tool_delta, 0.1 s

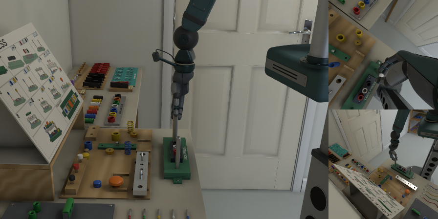R 49 449 1088, -9 80 -60, 11 60 79, 16, tips 15 31 124, 24 61 125, 6 63 125. Base. Camera 558, 1 37 93, 100 -3 0

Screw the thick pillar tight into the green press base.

R500499501500534545485t502517495i499494498m500491497 B500500500
